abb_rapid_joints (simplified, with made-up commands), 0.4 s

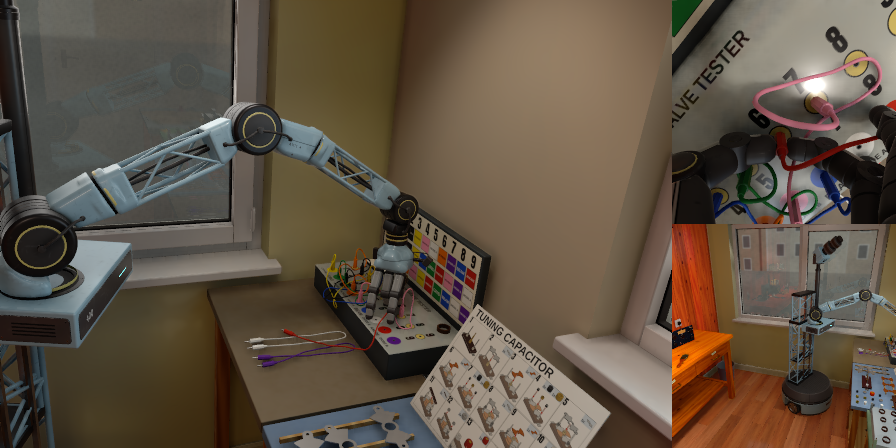R joints -30 61 -9 62 2 57 142, 851 346 854, 4 -10 -99, -46 -89 7, 6, tips 0 -19 156, 30 94 176, 0 11 158, -30 95 176. Torso joints 501. Base. Camera 608 -1118 1631, 4 93 -35, 100 -2 8
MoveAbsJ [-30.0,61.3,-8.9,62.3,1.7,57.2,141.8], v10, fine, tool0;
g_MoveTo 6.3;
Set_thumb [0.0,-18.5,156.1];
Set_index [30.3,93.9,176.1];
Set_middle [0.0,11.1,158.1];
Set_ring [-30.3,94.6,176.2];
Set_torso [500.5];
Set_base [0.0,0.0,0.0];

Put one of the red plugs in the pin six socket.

MoveAbsJ [-30.3,60.4,-9.1,63.0,1.7,58.0,141.8], v20, fine, tool0;
g_MoveTo 11.9;
Set_thumb [0.0,-22.8,158.2];
Set_index [30.3,118.2,162.2];
Set_middle [0.0,19.7,159.9];
Set_ring [-30.3,117.6,163.4];
